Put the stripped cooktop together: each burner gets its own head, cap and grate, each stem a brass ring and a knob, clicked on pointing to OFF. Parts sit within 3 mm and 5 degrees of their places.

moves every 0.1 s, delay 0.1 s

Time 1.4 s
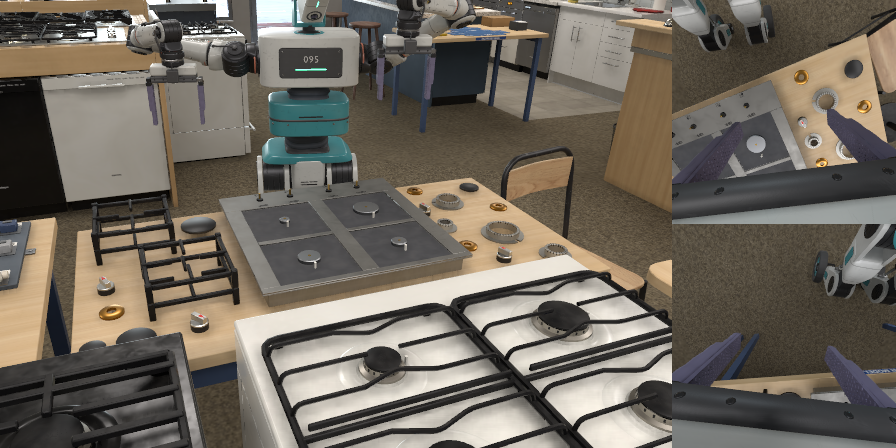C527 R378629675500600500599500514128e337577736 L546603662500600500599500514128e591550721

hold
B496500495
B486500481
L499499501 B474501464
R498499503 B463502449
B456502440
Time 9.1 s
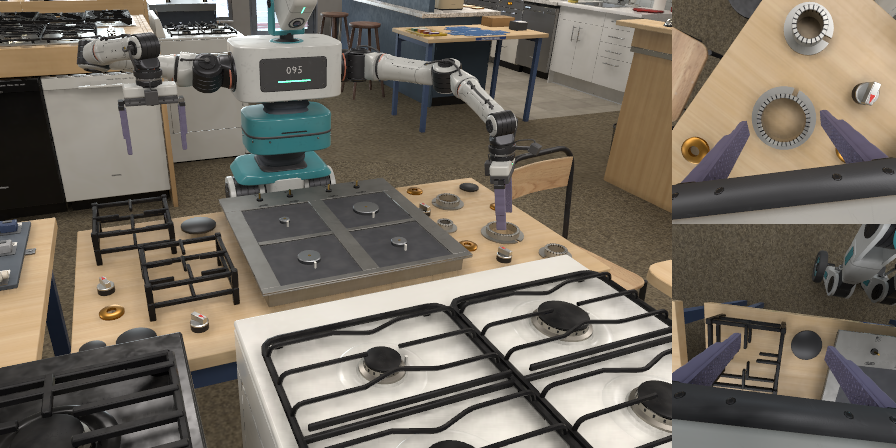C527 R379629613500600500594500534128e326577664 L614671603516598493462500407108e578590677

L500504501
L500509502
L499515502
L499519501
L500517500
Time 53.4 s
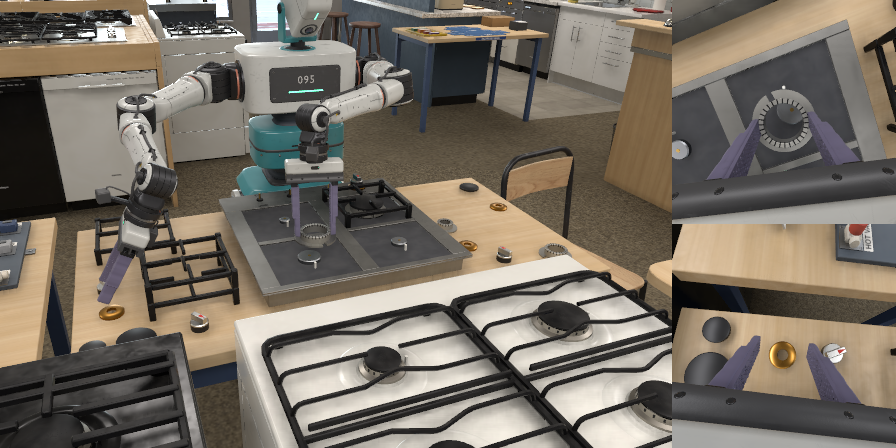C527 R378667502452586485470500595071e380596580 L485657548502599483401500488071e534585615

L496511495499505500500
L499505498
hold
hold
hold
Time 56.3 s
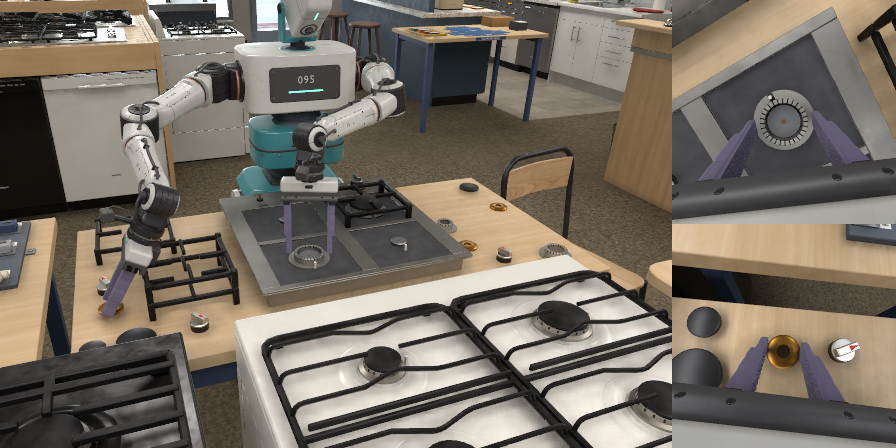C527 R377678503452587485470500595048e381601580 L483666545500598482400500499083e531591615

R506457512501504500500 L517493512501494500500
R511463524500508500500 L529499521502491500479
R517474536500513500500e490487504 L540500528502488500500
R522486546501517500500e492492503 L547500533503486501500
R526495554501520500500e495499502 L549500536503485501500
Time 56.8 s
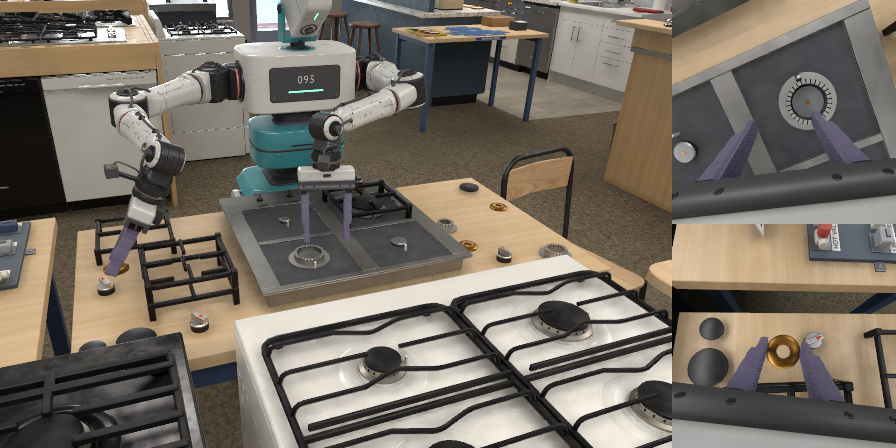C527 R382656513451587490481501598048e375592583 L496662554502599484401500486083e547586618

R528500559501522500500e495501502 L551501537504484501500
R529501560501522500500 L551500537504484501500
R530501560501522500500e501483500 L552500538504484501500e543494532
R530501560502522500500e504473499 L552501538504484501500
R530500560502522500500e504474500 L551500537504484501500
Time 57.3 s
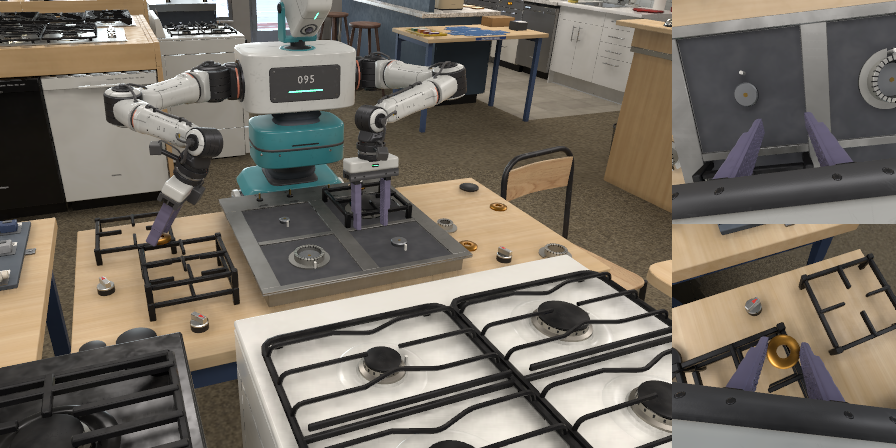C527 R397655543451587508519501598048e372589584 L523662574504599490410499457062e574583633

R531501561501522499500e505478500 L551500537504484501500
R531501560501523499500e504487500 L551500537503484501500
R532501560501523499500e503497499 L551500537503484501500
R532501560501522500500e503502498 L550500536503484502500
R532501560501522500500e503501498 L549500535503484502500
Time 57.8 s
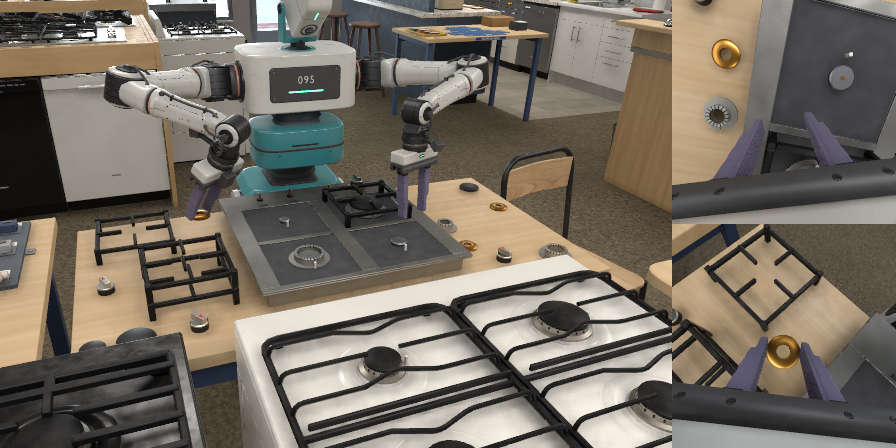C527 R414655575458587527556501583048e374580584 L551662595503600496427499432062e593583657

R532501560502522499500e504500498 L544503532503486501500
R533501559502522499500 L535506526502489501500
R533501558501522499500 L525511519501492501500
R532501557501522499500 L515518511501495500500
R529502552501520499500 L507519505
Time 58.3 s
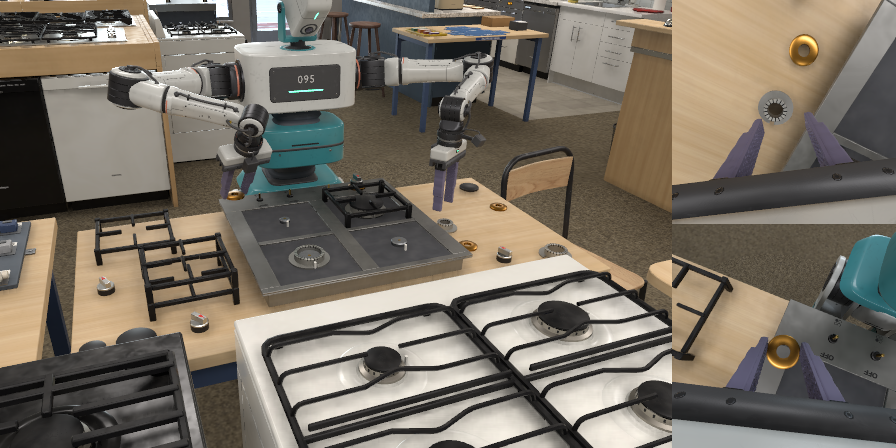C527 R431655607472587541583501555048e377580583 L573665610500600499445499416062e601586680

R525505543501517499500 L502515501
R519511531502512499500 L500509500
R511519519502507500500
R506521509501504500500
R503516503
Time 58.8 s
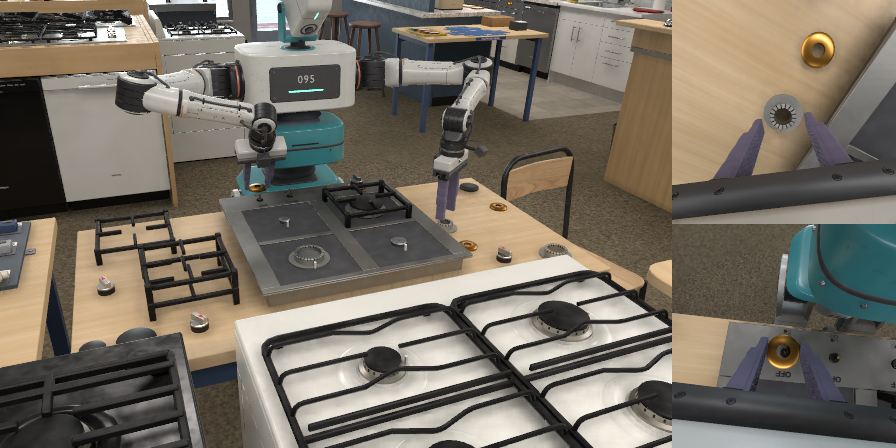C527 R442660627483586548595501532048e382583580 L575671612500600500447500415062e601588680

R501509501
hold
hold
hold
R500503499 L501504500
R501506498 L501509501
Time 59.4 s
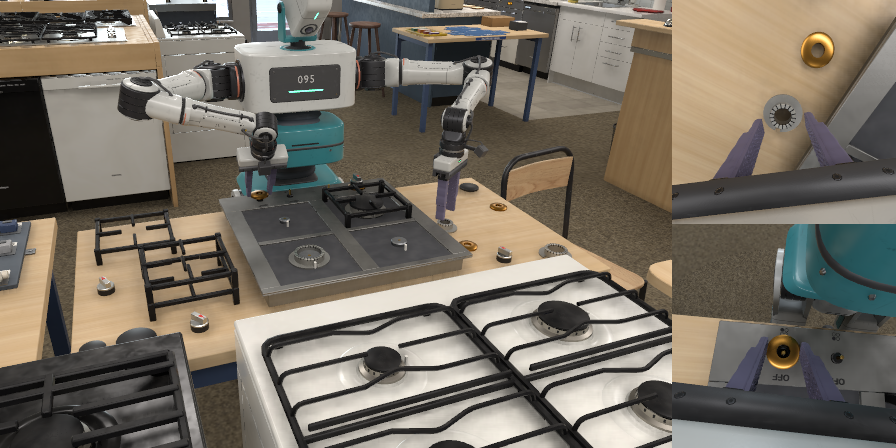C527 R443664628484586548595500531048e383585579 L575671611500600500446500416062e601588680

R501506498 L501516501
R500505499499500500500 L500519500
R500505500 L500517500
R500504500 L500511500
R500503500 L500505500
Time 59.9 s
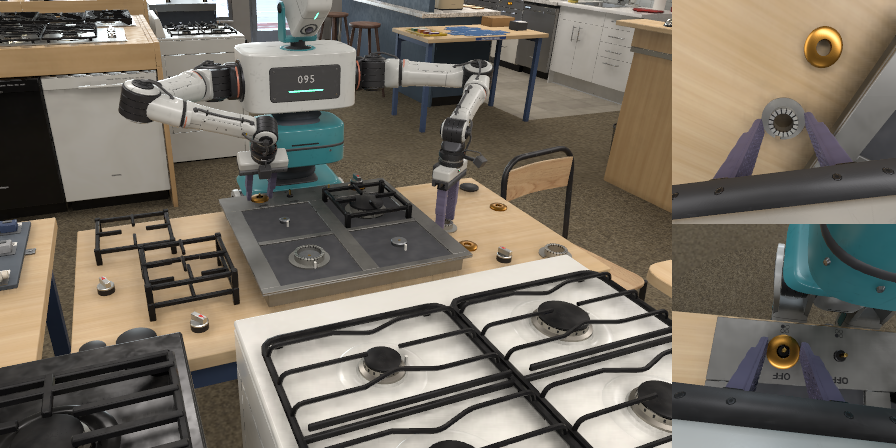C527 R443667627484587547595500531048e384587579 L575679612500600500446500416062e601591679

R500502500 L500501500
hold
hold
hold
R500500500500500500500
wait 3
R500500500500500500514 L500500500500500500460
L500500500500500500460
L500500500500500500460
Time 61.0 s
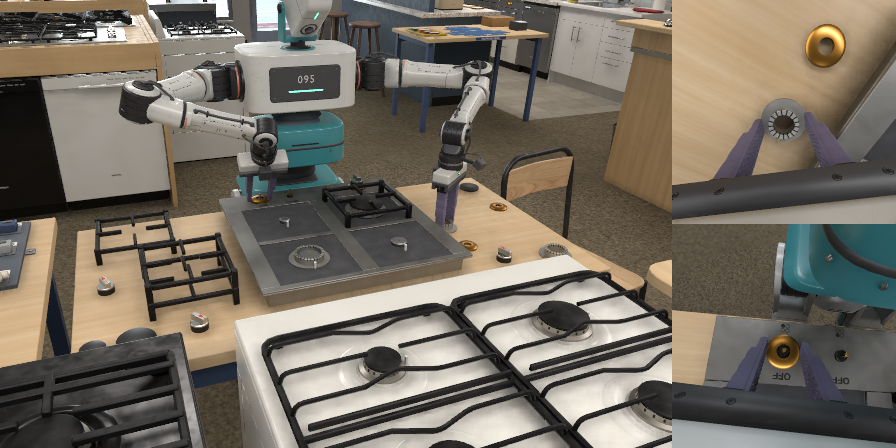C527 R443668627484587548595500531048e384587579 L575680612500600500446500416062e601591679

hold
L500500500500500500460
L500500500500500500490
R500498500 L500498500500500500490
R500494500 L500492500500500500490
